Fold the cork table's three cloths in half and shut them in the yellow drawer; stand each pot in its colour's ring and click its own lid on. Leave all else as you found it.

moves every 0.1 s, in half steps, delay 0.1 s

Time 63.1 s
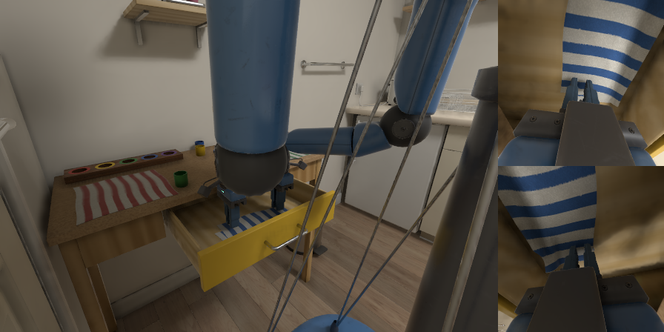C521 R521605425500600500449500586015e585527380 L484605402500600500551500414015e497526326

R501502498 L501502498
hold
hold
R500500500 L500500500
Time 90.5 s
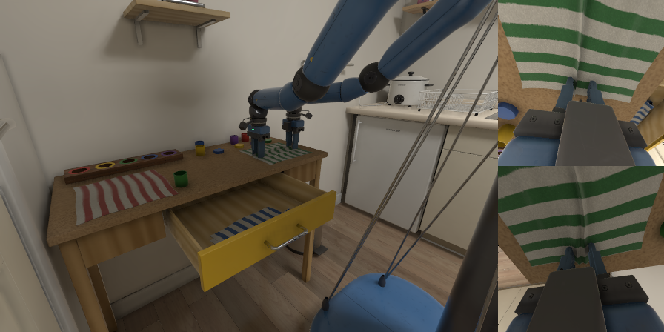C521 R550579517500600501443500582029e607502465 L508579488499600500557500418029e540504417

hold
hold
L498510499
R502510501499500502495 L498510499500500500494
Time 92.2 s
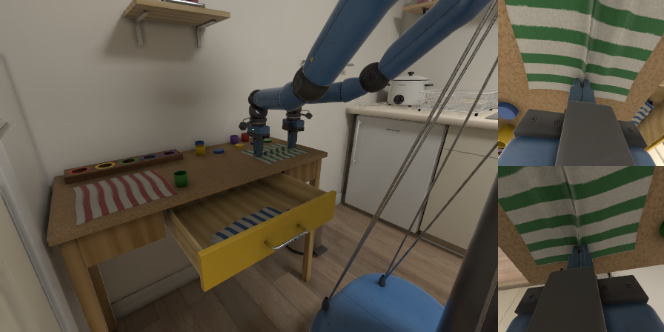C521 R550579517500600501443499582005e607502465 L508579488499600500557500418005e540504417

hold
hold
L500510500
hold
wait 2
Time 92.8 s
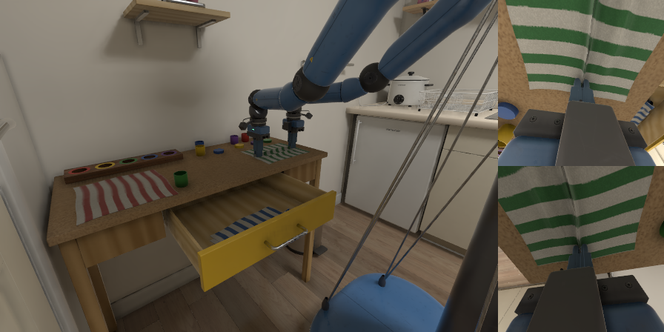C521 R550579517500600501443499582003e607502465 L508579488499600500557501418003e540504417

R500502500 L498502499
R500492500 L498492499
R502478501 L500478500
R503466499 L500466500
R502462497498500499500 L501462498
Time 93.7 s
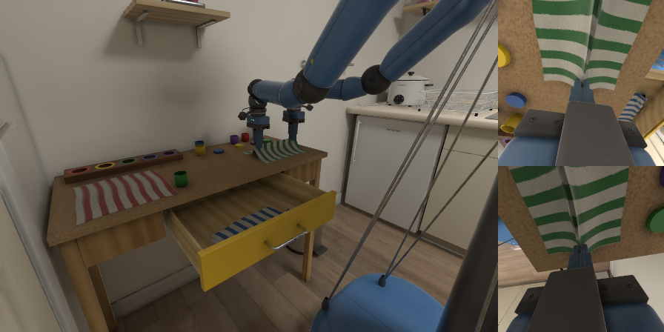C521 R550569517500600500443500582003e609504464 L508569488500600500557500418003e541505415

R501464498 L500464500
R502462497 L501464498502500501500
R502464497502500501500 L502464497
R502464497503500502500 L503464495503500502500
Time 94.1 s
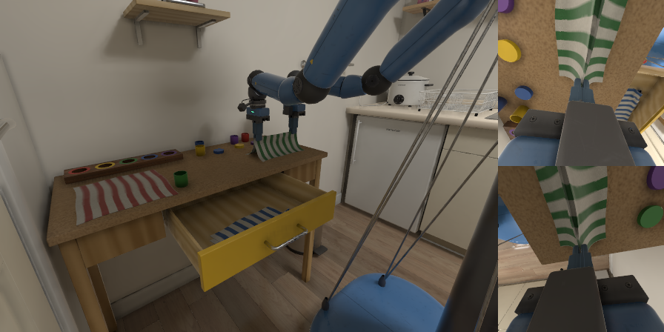C521 R550561517500600500443500582003e609505464 L508561488500600500557500418003e541506415

R503466495503500502500 L502464497
R503468495503500502500 L503468495503500502500
R503472495 L502472494
R502478497502500501500 L501478496502500501500
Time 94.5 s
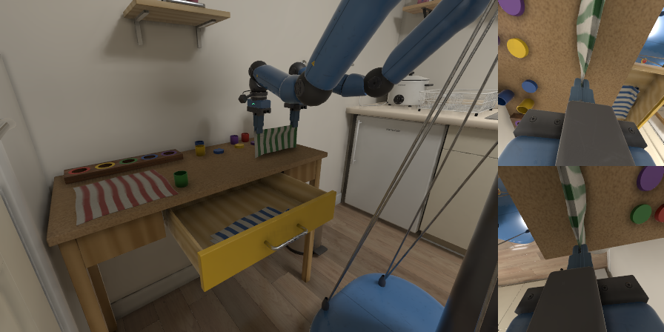C521 R551553516498600502443497582003e611506462 L509553487498600503557503418003e542507414

R501484498 L501484498502500501500
L500492500
L500498500
hold
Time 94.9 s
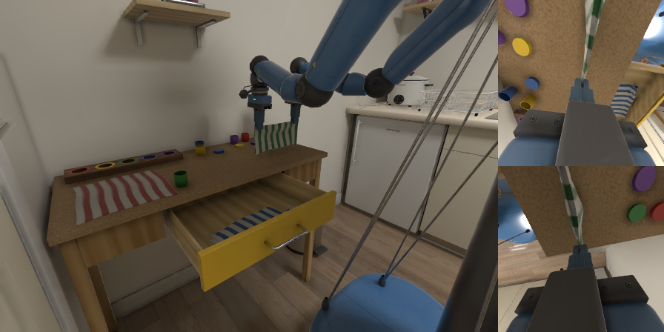C521 R551549516497600503443496582003e611507462 L509549487498600504557504418003e542508413

hold
hold
hold
B500504500
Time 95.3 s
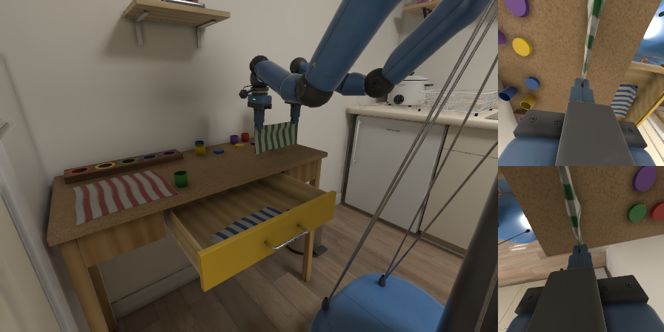C521 R551550516497600503443496582003e611507462 L509549487498600504557504418003e542508413

B500514500
B500526499
B500537499
B500546500
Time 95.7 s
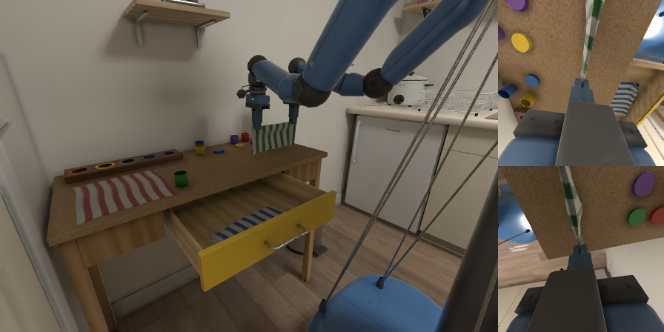C521 R547550513497600503444496582003e606507459 L505549484497600503556504418003e537508410

B499553500
B499556499
R501498498 B500557499
B500556499
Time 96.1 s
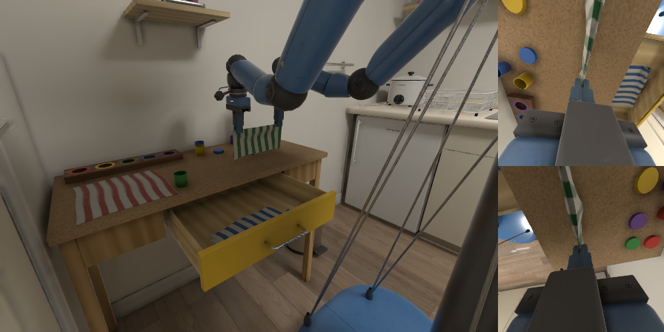C521 R528550500498600503444496582003e588507445 L486550470498600504556504418003e519508397

B500552499
B499546500
B500539500
B500530500
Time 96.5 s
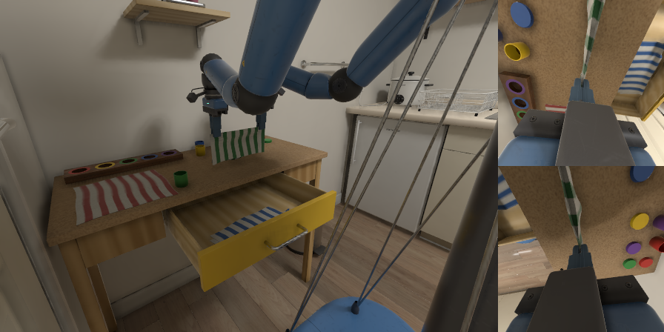C521 R509549486498600503444496583003e569507432 L467550457498600504556504417003e500508384

B500518499
B500507500
R507500505
hold
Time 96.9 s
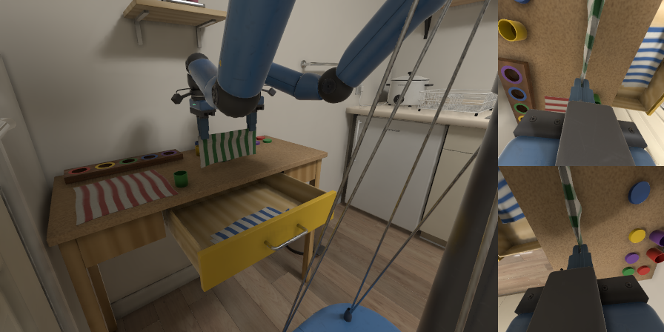C521 R501549481498600503444496583003e561507427 L459550452498600504556504417003e492508379

hold
hold
hold
hold
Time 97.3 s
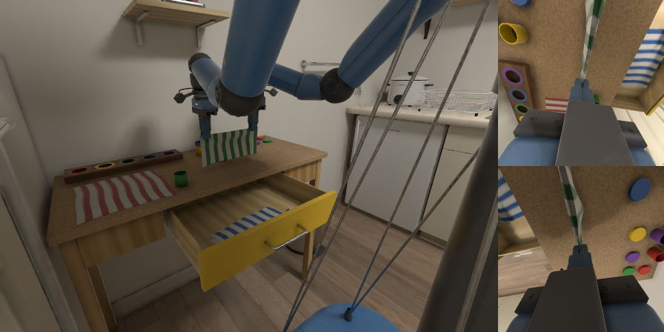C521 R502549482497600503444496583003e562507427 L460549453498600504556504417003e493508379

hold
hold
hold
R505498489503500502500 L507498490503500502500
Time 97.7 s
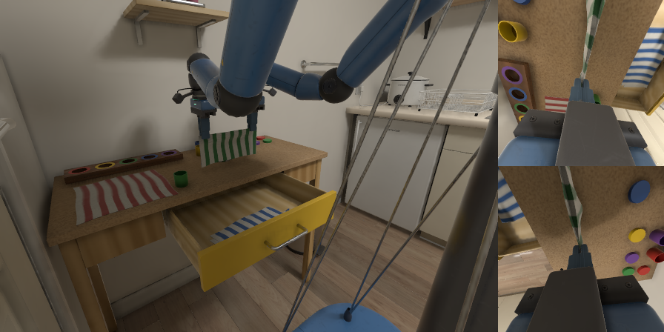C521 R502549481497600503444496583003e561507427 L460549452498600504556504417003e492508379

R510498478505500503500 L510498478505500503500
R518498466508500506500 L518498466508500506500
R524498458511500505500 L524498458510500507500
R527498453513500506500 L527498453510498507500
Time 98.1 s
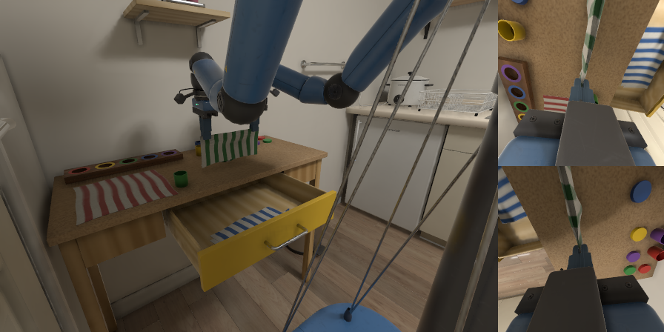C521 R504549477495600507444491582003e565511422 L462549448495600508556509418003e495512373

R527498453512498508500 L529498454510498507500
R528500456508498506500 L529500454509500508500
R528504456507500505500 L528502456505500506500
R528506456507500505500 L528504456505500503500
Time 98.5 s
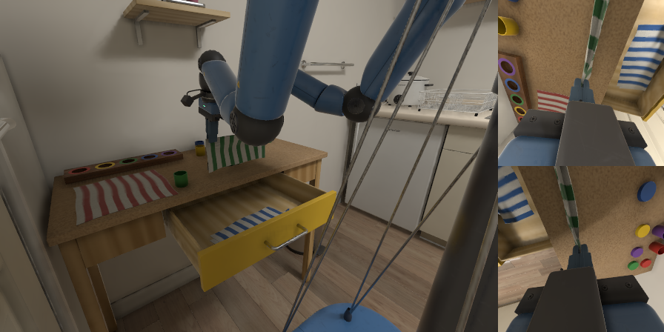C521 R510549467490598515444482581003e575519412 L468549438489598515556519419003e502520360

R529506457505500503500 L529506457507500505500
R531504456505500503500 L531506456507500505500
R531504456507500505500 L531506456505500503500
R529506457507500505500 L529506457505500503500
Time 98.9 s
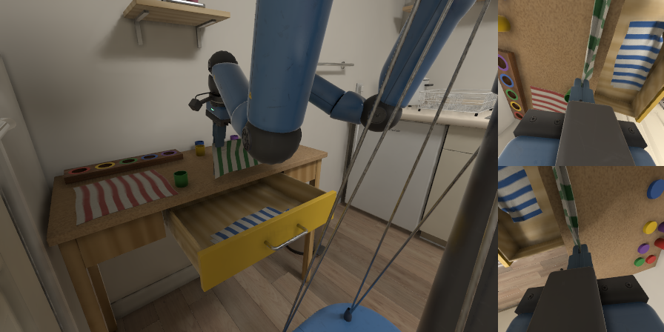C521 R517550457487597519445476580003e585524403 L475550428486597520555524420003e508524348

R527510460505500503500 L527508460505500503500
R524518465502500501500 L524518465
R518528474497500498500 L518528474498500499500
R511540484492500494500 L511540484492500494500
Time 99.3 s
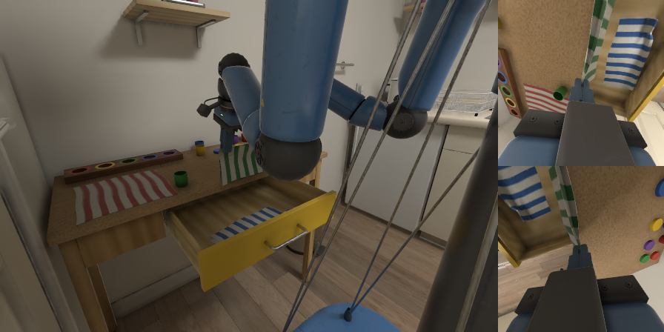C521 R523553448484596523445472579003e594526395 L481552420484596523555528421003e512526336

R506550492488500492500 L506550492487500491500
R503554495487500491500 L503556495487500491500
R503554495485500490500 L503554495487500491500
R503550495487500491500 L503548495487500491500
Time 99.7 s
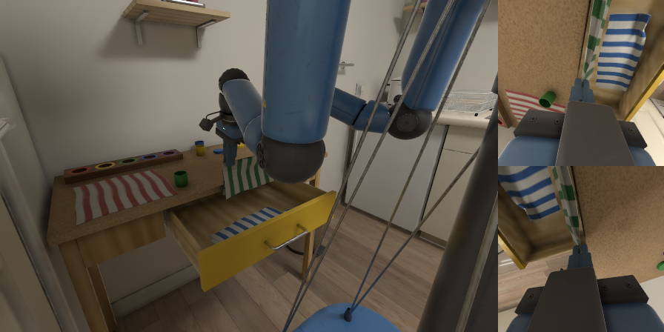C521 R524563446490598515444482581003e595526394 L483563417489598515556518419003e513526335

R503542495488500492500 L503542495488500492500
R504532498492500494500 L502534497492500494500
R501524498495500497500 L501524498495500497500
R501512498497500498500 L501512498497500498500
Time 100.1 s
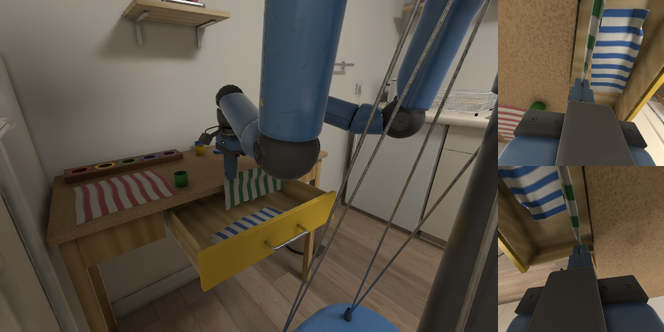C521 R525573445496600506443492582003e593526396 L483573416495600506557508418003e511526338

hold
hold
hold
hold
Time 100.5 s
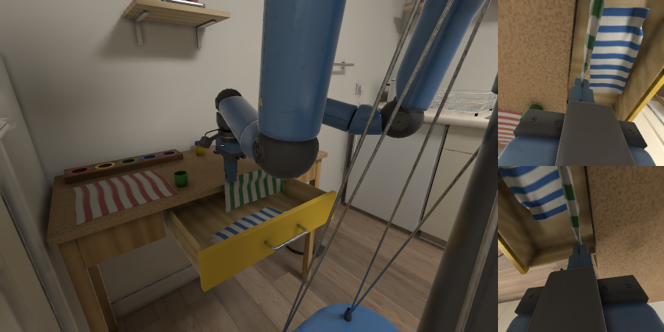C521 R525574445497600505443494582003e592526397 L483574416496600505557506418003e511526338

hold
hold
hold
hold
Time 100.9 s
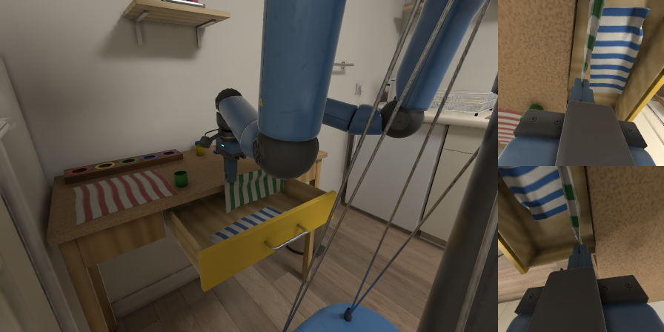C521 R525574445497600505443494582003e592526397 L483574416496600505557506418003e511526338

hold
hold
R500506500 L500506500
R500514500 L500514500
R499522497 L501522498499500497500
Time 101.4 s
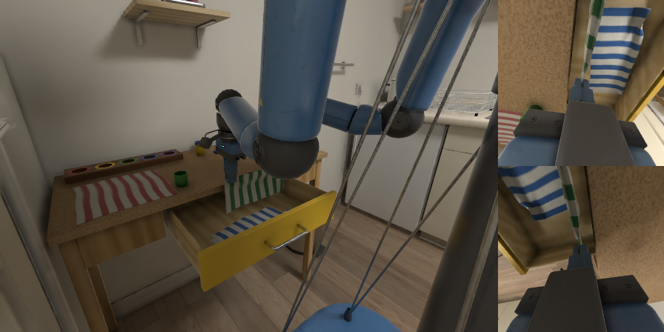C521 R525575445497600505443494582003e592526397 L483575416496600505557506418003e511526338

R499526497498500499500 L501526498
R503526495 L503526495
R507526490 L507524490
R510522485 L510522485498500499500
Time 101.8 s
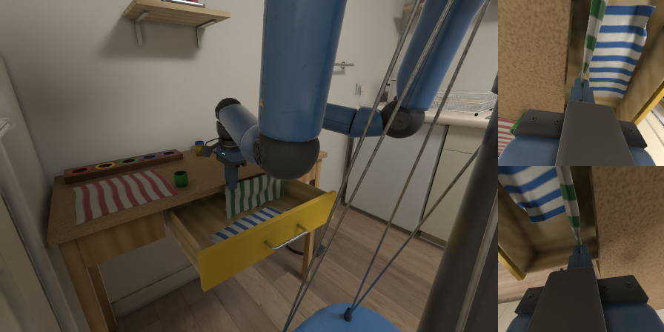C521 R526581444497600504443495582003e593526396 L484581415497600504557505418003e511526337

R512520482497500501500 L514520480
R514518480 L514518480
R514518480498500499500 L514518480498500499500
R514518480 L514520480
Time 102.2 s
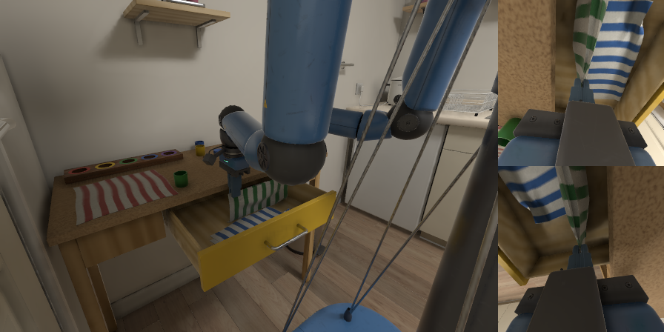C521 R528586440497600503443496582003e596526394 L487586411498600504557504418003e513526334

R514520480498500499500 L514520480
R514520480 L514518480498500499500
R514520480498500499500 L514518480
R514520480 L512520482
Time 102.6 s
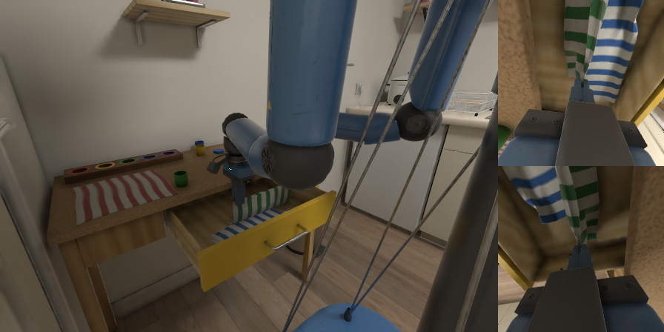C521 R531590436498600502443497582003e599526392 L490590407499600502557503418003e514527330

R514520480498500499500 L512522482
R512520482 L512520482498500499500
R512520482 L512520482
R512520482498500499500 L514520480
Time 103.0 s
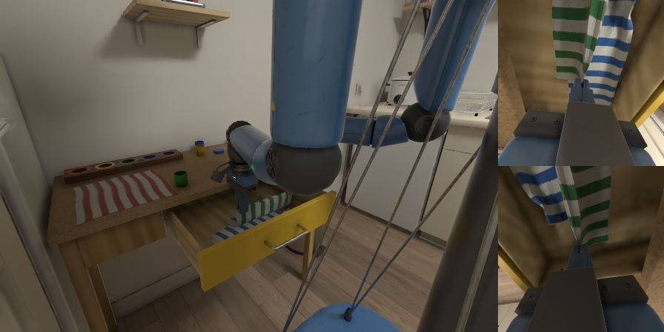C521 R534595432499600502443498582003e602527390 L492595403499600502557502418003e515527326

R512520482 L514520480
R514520480 L512520482498500499500
R514520480 L512522482
R512520482498500499500 L512520482
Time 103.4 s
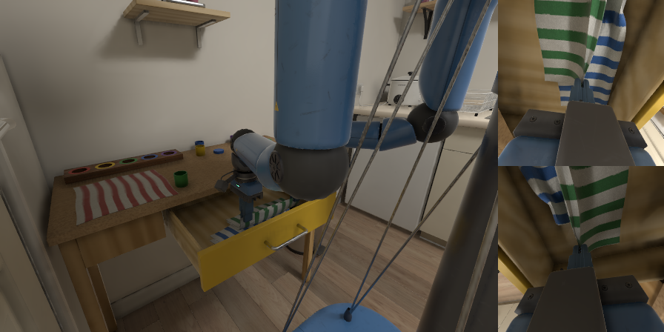C521 R537599427499600501443499582003e605527388 L495599399499600501557501418003e516526323

R512520482 L512518482
R511518484 L511518484498500499500
R510516485 L511518484
R508514488498500499500 L509512487
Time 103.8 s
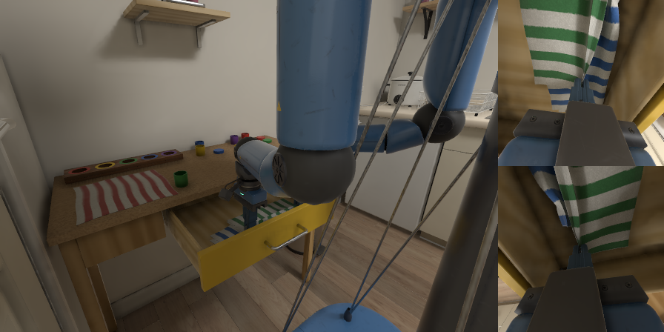C521 R540604424500600500443499582003e608527386 L498604395500600500557500418003e517526320

R506510492 L506508492
R503504495 L502504497
hold
hold
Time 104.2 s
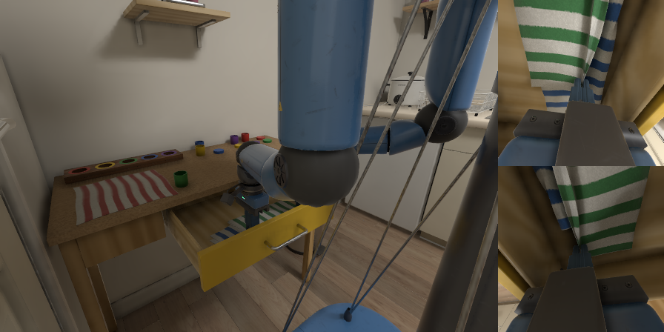C521 R541606422500600500443500582003e609526386 L499605393500600500557500418003e517526318

hold
R500498500500500500517 L500500500500500500517
hold
hold
R500500500
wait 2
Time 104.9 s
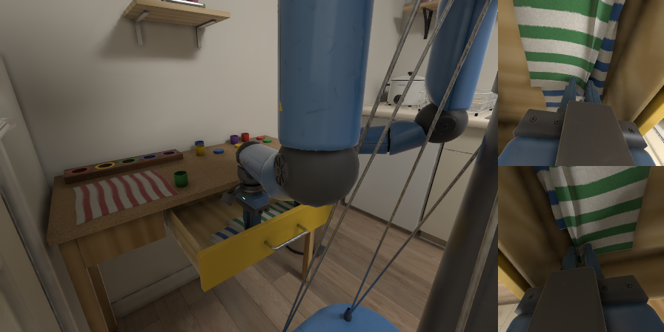C521 R541605422500600500443500582020e609526386 L499605393500600500557500418020e517526318

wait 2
R505496493 L505494493
R508490488 L508488488
R512480486 L510480485
R512472486 L510472485
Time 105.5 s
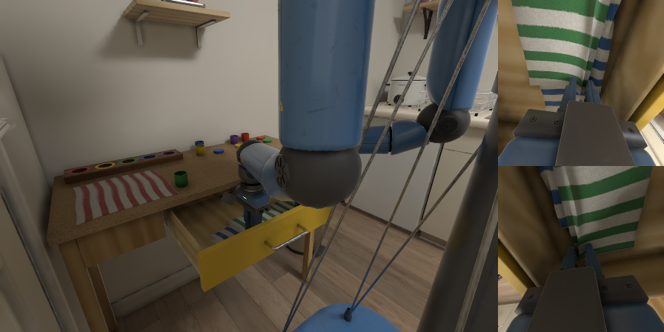C521 R541604421500600500443500582020e611526385 L500604392500600500557500418020e518526316

R507466490 L507466490
R502462497500500500504 L501464496498500499504
R499460502 L498462503
R495462507500500500509 L495460507500500500509
